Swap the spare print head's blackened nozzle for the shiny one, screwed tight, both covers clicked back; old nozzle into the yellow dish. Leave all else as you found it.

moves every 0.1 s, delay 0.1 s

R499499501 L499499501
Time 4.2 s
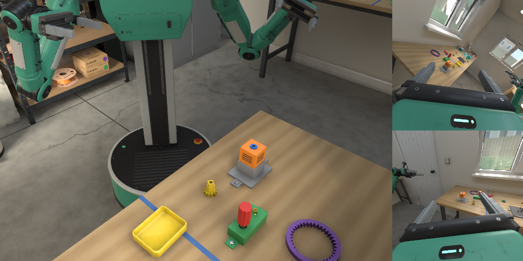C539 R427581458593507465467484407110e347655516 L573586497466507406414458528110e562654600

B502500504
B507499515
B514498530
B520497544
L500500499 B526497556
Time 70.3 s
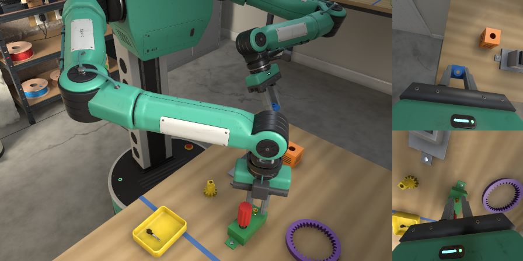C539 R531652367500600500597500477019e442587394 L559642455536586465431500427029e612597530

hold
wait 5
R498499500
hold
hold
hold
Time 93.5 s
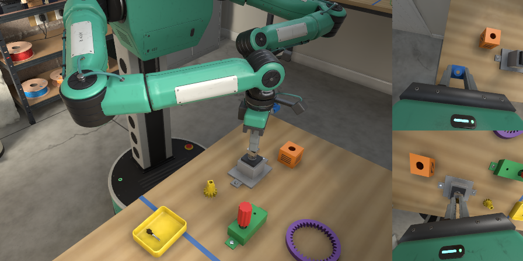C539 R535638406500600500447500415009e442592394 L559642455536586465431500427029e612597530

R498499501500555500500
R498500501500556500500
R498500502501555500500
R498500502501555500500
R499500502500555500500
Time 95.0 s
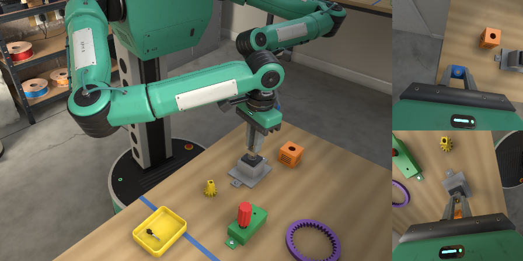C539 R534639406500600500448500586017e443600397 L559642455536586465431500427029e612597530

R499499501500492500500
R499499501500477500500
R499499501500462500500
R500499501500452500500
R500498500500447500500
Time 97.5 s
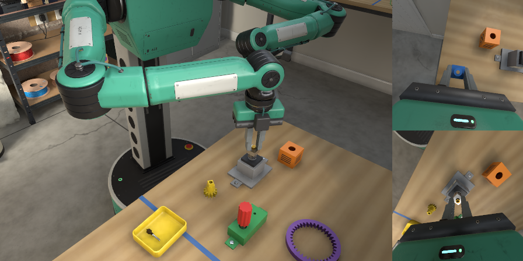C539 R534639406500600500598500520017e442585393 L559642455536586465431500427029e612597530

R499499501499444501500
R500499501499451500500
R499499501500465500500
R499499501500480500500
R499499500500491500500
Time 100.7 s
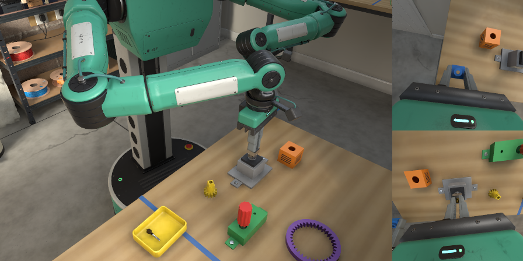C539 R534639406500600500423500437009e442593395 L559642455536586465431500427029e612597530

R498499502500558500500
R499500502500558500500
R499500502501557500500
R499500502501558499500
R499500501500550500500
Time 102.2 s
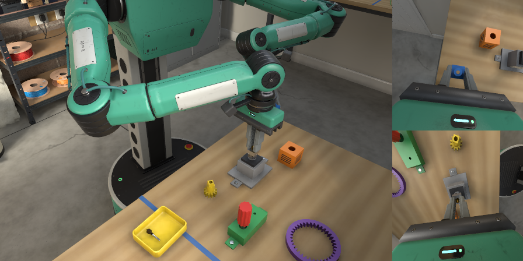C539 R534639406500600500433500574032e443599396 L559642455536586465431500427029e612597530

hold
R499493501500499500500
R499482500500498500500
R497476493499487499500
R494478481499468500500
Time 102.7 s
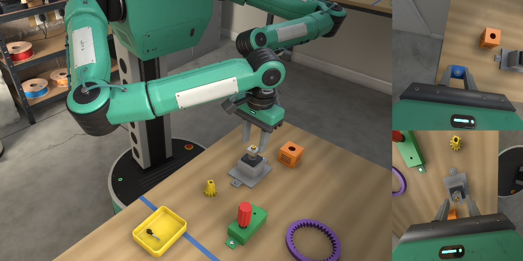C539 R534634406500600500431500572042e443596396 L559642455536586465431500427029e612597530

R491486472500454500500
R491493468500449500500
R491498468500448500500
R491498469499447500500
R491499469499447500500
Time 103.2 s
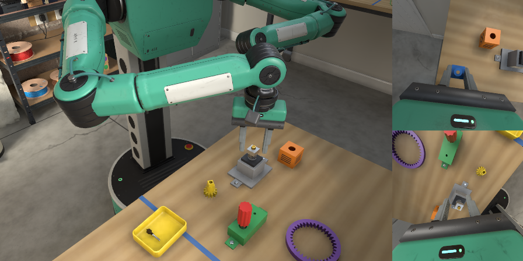C539 R531630391500600501400500496042e438589393 L559642455536586465431500427029e612597530

R491498469499447500500
R491499469500448500500
R491499468499447500500
R491499469499447500500
R492498469499448500500
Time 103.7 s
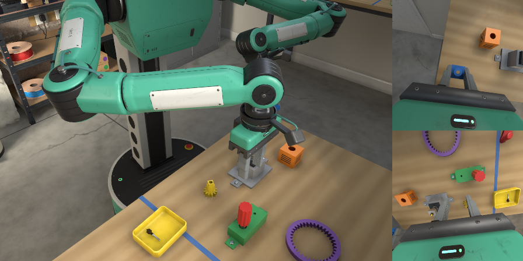C539 R526630374500600500445500416042e435585392 L559642455536586465431500427029e612597530

R492501469499448500500
R491507469499447500500
R493519476500458500500
R496533486500476500500
R499537496500491500500
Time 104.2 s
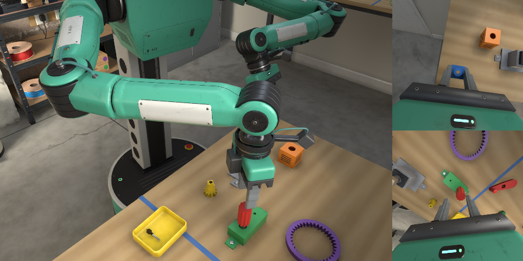C539 R523636359500600501525501403042e436585392 L559642455536586465431500427029e612597530

R499529500
R500518501
R499510501
R500505502
hold
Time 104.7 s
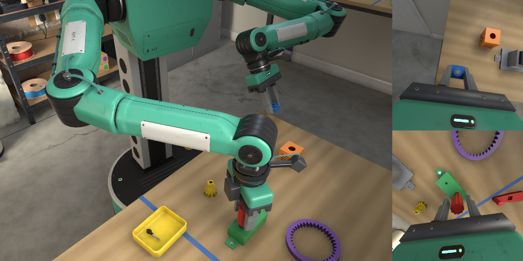C539 R523647358500600501529501404042e436590393 L559642455536586465431500427029e612597530

hold
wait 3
R500498501
R500497501499500500460
R500498501499500500460
R500499501500500500469
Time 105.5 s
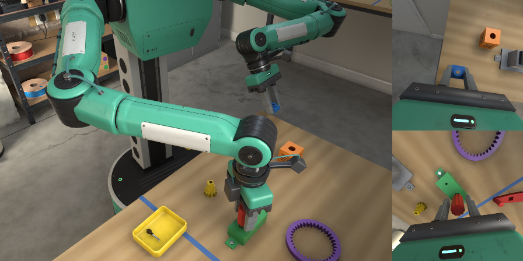C539 R523648358500600500529500404025e436590393 L559642455536586465431500427029e612597530

hold
R499497501
R499487501
R499474501
R500459502500499500500
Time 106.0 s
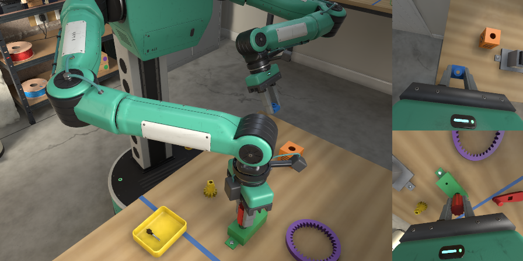C539 R523644358500600500529500404025e436587392 L559642455536586465431500427029e612597530

R500450505500495500500
R503450515500483500500
R506457527500470500500
R508472537500458500500
R509486542500451500500
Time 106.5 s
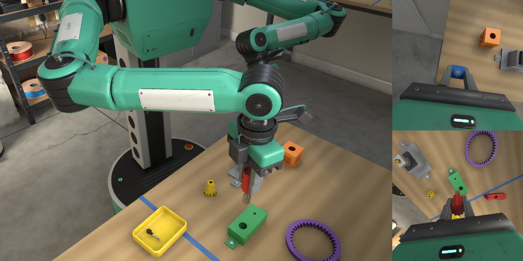C539 R525622365500600500557500418025e435578391 L559642455536586465431500427029e612597530

R510495545500447501500
R510498545500447501500
R510499545500447500500
R510499545500448500500
R510499542500450500500
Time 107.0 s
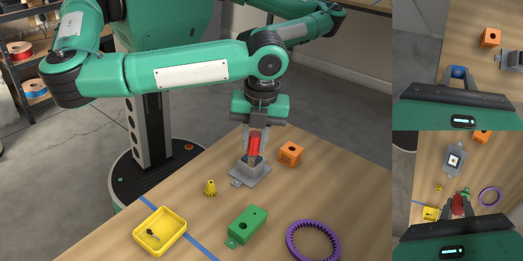C539 R530620389500600500600500499025e438577392 L559642455536586465431500427029e612597530

R509499540500453501500
R507499533500461501500
R505499524500472500500
R502499514500483500500
R501499509500490500500
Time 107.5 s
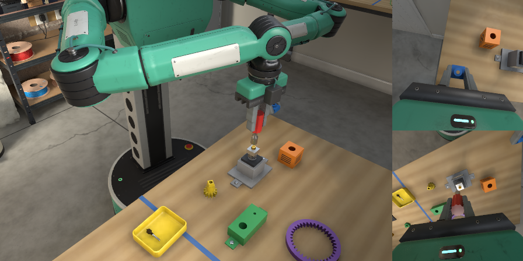C539 R534620404500600500580500560025e442577393 L559642455536586465431500427029e612597530

hold
hold
hold
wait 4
R499506501
R499513500500499500500
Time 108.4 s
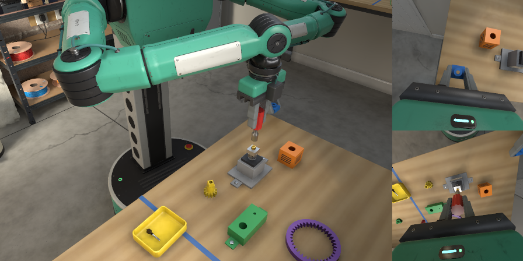C539 R534620406500600500574500567025e443578393 L559642455536586465431500427029e612597530

R499515500
R500511500
R500507501
R499504501
hold
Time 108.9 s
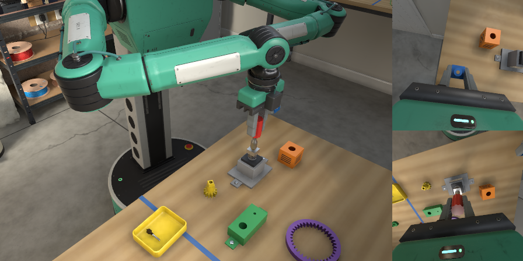C539 R534626406500600500573500568025e443580393 L559642455536586465431500427029e612597530

R499500501
hold
hold
R499499501500515500500
R499499501500531500500
R499499501500543500500
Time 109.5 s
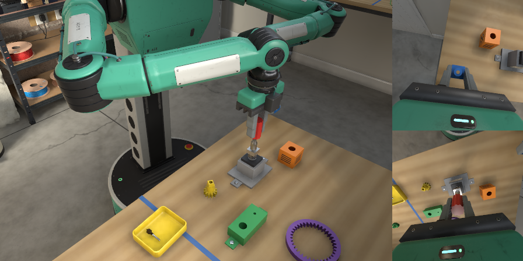C539 R534627406500600500582500557025e443581393 L559642455536586465431500427029e612597530

R499499500501549500500
R499499500501552499500
R498499501500552500500
R498499501500553500500
R498499501500553500500
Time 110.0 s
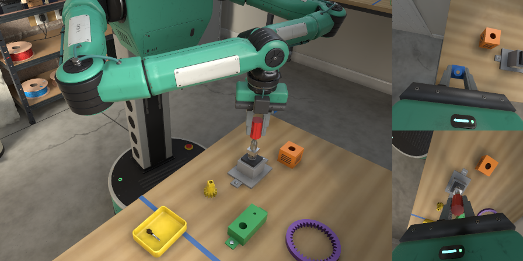C539 R534627406500600500596500471025e442583393 L559642455536586465431500427029e612597530

R498499501500553500500
R498499501500553500500
R498499501501553501500
R498499501501553501500
R498499501500553501500
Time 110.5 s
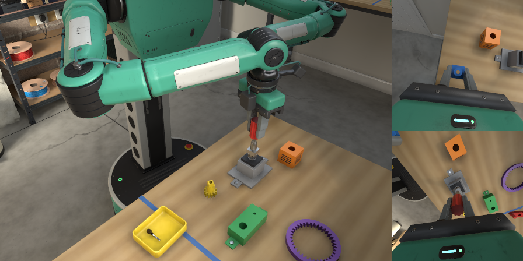C539 R535627406500600500531500405025e443585393 L559642455536586465431500427029e612597530

R498499501500553500500
R498499501500553500500
R498499501501553500500
R498499501501554500500
R498499501501553500500
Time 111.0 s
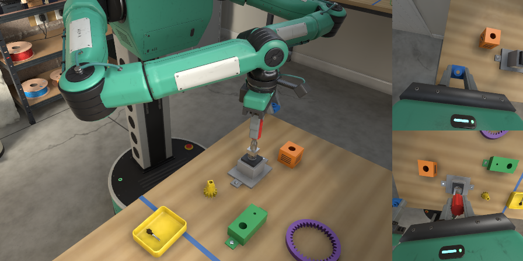C539 R534627406501600500448500414025e443587394 L559642455536586465431500427029e612597530

R499499502501553501500e501492499
R499499502501551501500
R499499502500542500500
R499499502500529500500
R499499501501519500500
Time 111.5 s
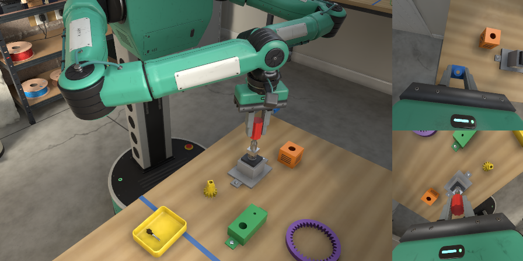C539 R534627406500600499400500492025e443586394 L559642455536586465431500427029e612598530

R499499501501513500500
R499499501501510500500
R499499502500509500500
R499499502500509500500
R499499502500510500500
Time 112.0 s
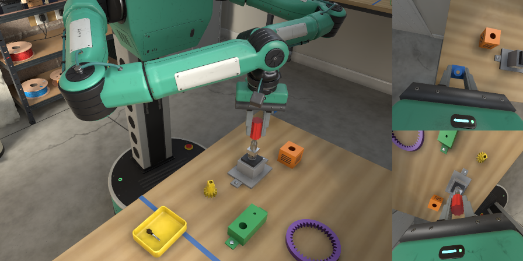C539 R534627406500600499401500514025e443586394 L559642455536586465431500427029e612598530

R499499501501510500500
R499499501501510500500
R499499502500510500500
R499499502500510500500
R499499501501509500500
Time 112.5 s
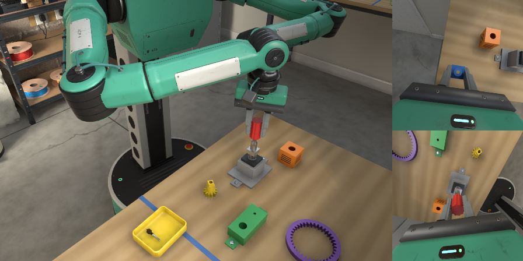C539 R534627406500600500405500530025e443587394 L559642455536586465431500427029e612598530

R499499501501509500500
R499499502500510500500
R499499502500511500500
R499499501500498500500
hold
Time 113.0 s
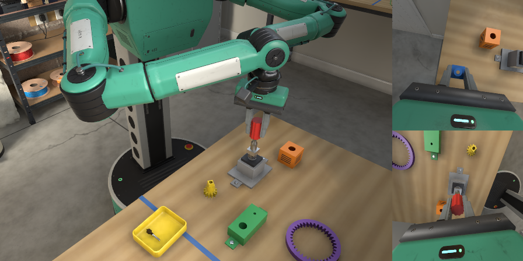C539 R534627406500600500410500543025e444587394 L559642455536586465431500427029e612598530

hold
hold
hold
R499499500500498500500
R499498500500496500500
R499494501500496500500
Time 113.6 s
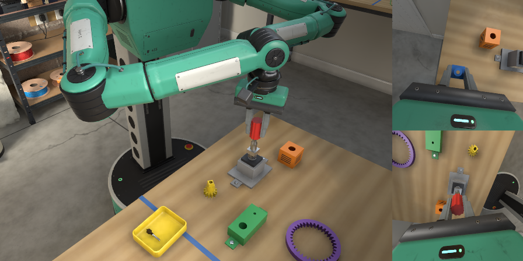C539 R534627406500600500407500537025e443587394 L559642455536586465431500427029e612598530

R499489500
R498480499500500500500e501480498
R497475495500502500500e498473497
R493480478500506500500
R489492460500510500500
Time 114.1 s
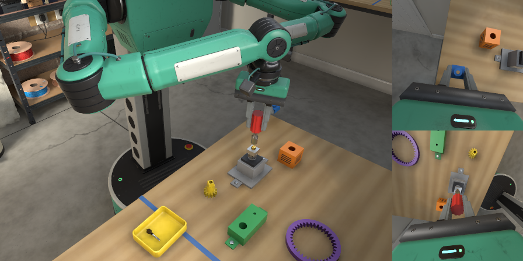C539 R534619404500600500407500537025e442578393 L559642455536586465431500427029e612598530

R486501450500512499500
R485504447500513499500
R485505447500513500500
R486506448499513500500
R487511450499512500500
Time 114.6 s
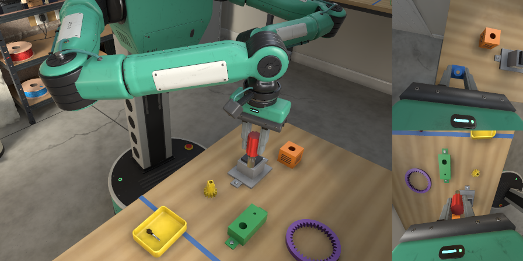C539 R527620377500600501418499557025e436578391 L559642455536586465431500427029e612598530

R487517453499511499500
R490528464499509499500
R494536478499506500500
R497534491
R499524498
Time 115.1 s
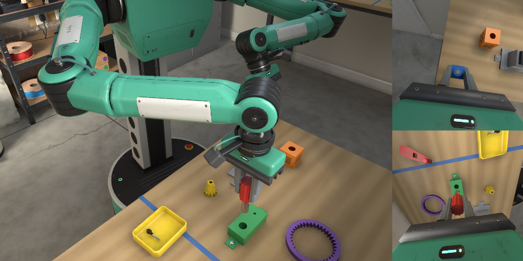C539 R523634358500600500428500569025e435584392 L559642455537586465431500427029e612598530

R500513501
R500507502
hold
hold
R499499501
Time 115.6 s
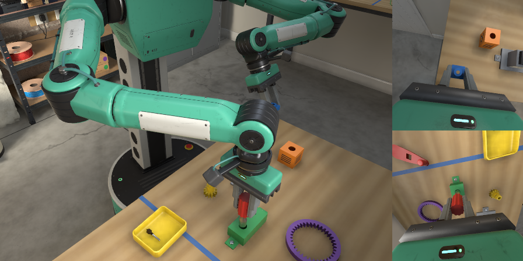C539 R523640358500600500427500569025e435586392 L559642455536586465431500427029e612598530

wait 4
R500500501
R500501502
R500503502
R500504501
R500505501
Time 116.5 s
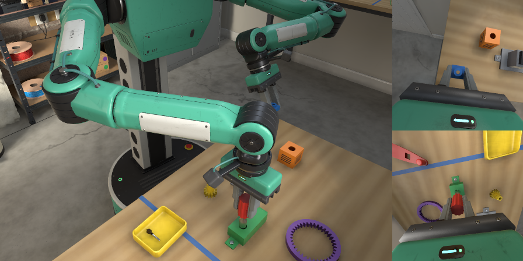C539 R523642358500600500427500569025e436587392 L559642455536586465431500427029e612598530

R500505501
R499505501
R499504501
R499504501
R500504501
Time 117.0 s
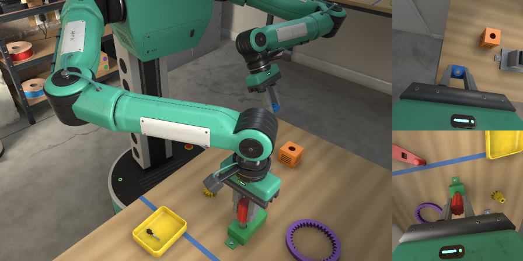C539 R523645358500600500427500569025e436588392 L559642455536586465431500427029e612598530

R500505501
R500505501
R500505501
hold
hold
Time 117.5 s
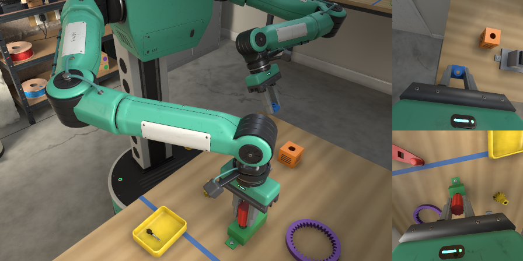C539 R523648358500600500427500569025e436590393 L559642455536586465431500427029e612598530

hold
R499499501500500500517
hold
hold
hold
R499494501 L497498497
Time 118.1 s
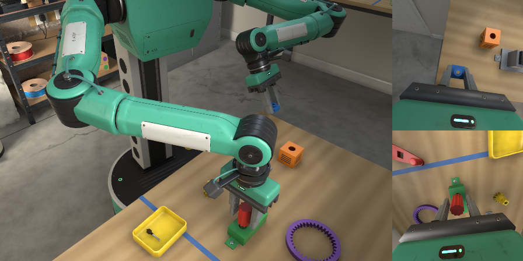C539 R523648358500600500427500569042e436590393 L559642455536586465431500427029e612598530

R499482502 L493496487
R499468501500499499500 L488492476
R497456501499496499500 L482489465
R493453500496487498500 L478488458
R487459501491473495500 L477487455
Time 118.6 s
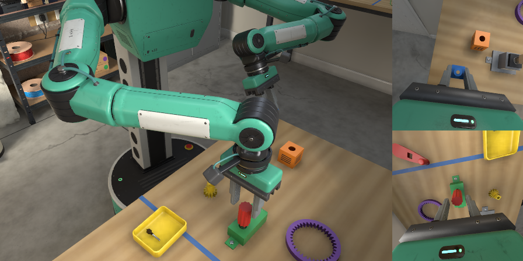C539 R523636358501600500426501567042e435585392 L554640445537587466431500427029e608597520

R481470501487462494500 L478486456e475491460
R479479500484458496500 L478486456
R480485500482458498500 L477487456
R482488501481459500500 L478488456
R482487501480460501500 L480491458
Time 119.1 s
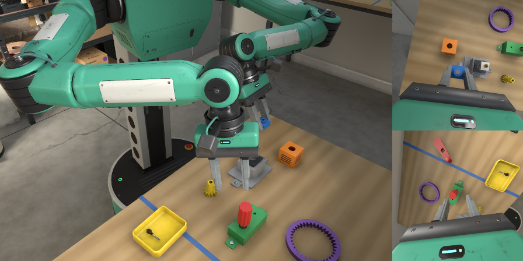C539 R514622358515597481402516508042e416579390 L543633421537587466431501427029e594593498

R482488501480463502500 L483498464
R484489501482468503500 L488506474
R489491501486476504500 L494512488
R493493502490484503500 L499514498
R497496502493491502500 L501510502500500500500
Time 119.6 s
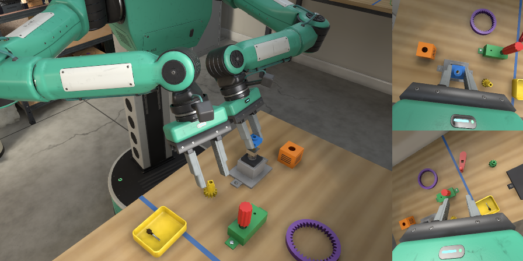C539 R505616357529588463418504443042e397577392 L535635404537586466431500427029e582594487

R498498501496496501500 L501505502
R499499501499498500500
hold
hold
hold
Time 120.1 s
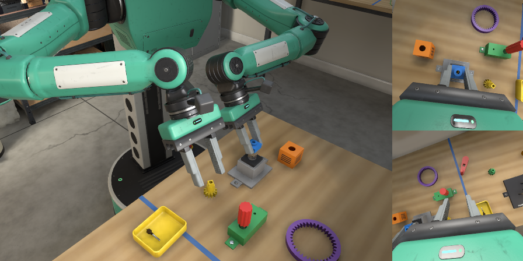C539 R504615357531587461422500438042e395577393 L535637404537586466431501427029e582594487

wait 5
R501498502e504498499 L501499502
Re504497499
R501498502
hold
hold
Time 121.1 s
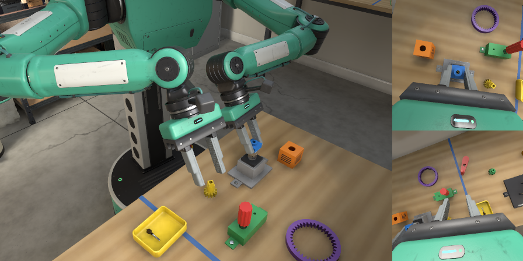C539 R505615357531587461422501438042e396576393 L536637405537586466431501427029e582594487

L501500501
L501501501
L501504501
L500505502
L500506502
L500506501
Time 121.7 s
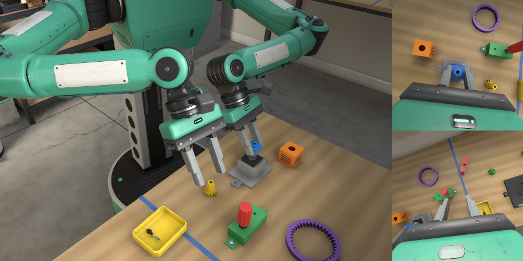C539 R505615357531587461422501438042e396576393 L536639405537586466431501427029e582595488

L500503501
hold
hold
L501502501
L501505501
L501508501
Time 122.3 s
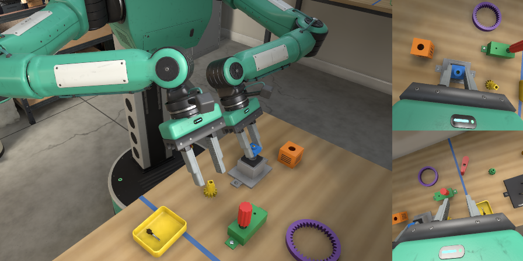C539 R505615358531587461422501438042e396576393 L536641404537586465431500427029e582596488

L501511502
L500513501501500501500
L500515501
L500517501
L500518501
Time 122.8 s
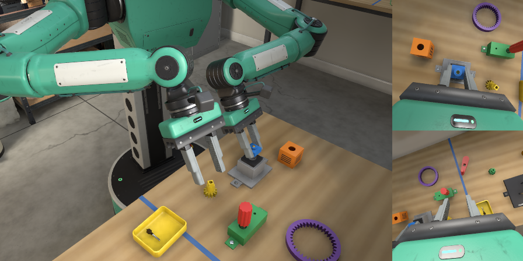C539 R505615358531587461422500438042e396576393 L536641405537586465431500427029e582596488

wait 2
L500513502
L500508502
L500503501
L500500501
L500499501
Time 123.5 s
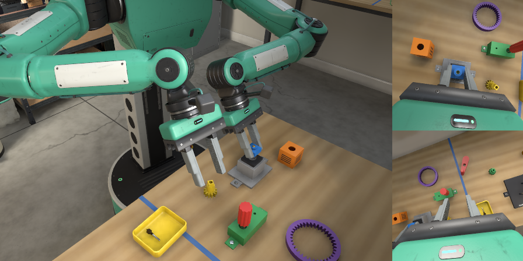C539 R505615357531587461422500438042e396577393 L536641405537586466431500427029e582596488

L500499501500500500540
L500499501500500500540
L500499502501500500539
hold
hold
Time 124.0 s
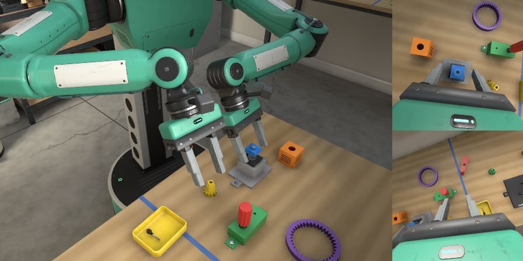C539 R505615357531587461422501438042e396576393 L536641405537587466431501427074e582596488

L500499501
L500497501
L500488501
L502477502
L509467504
L519465508
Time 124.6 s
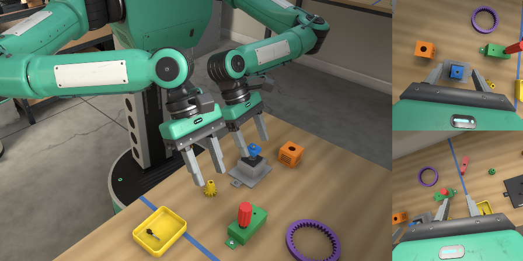C539 R505615357531587461422501438042e396576393 L536634405537587466431500427074e583594487

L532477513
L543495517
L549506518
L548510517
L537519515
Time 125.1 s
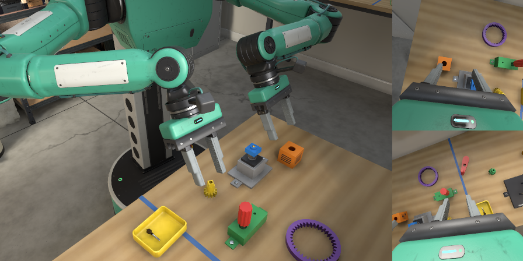C539 R505615357531587461422500438042e396576393 L558629413536587466431500427074e598590502

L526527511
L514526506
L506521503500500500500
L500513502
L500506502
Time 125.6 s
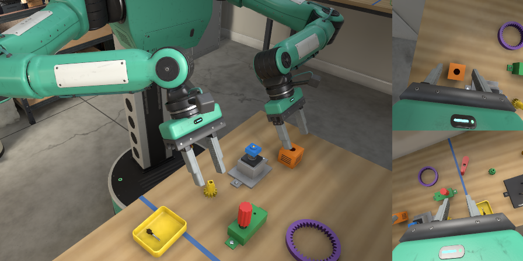C539 R505615357531587461422501438042e395576393 L565641415536587466431500427074e601596508

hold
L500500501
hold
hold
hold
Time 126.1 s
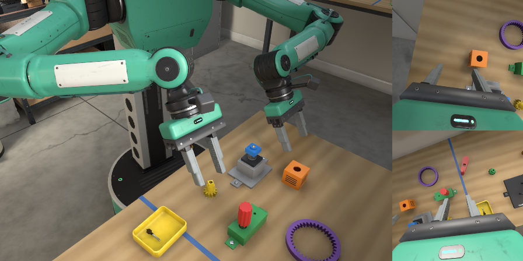C539 R505615357531587461422501438042e396576393 L565642416536587466431500427074e601596508

hold
L499499497502509502500
L498500492505520503500
L498500488507530503500
L497500485507537504500
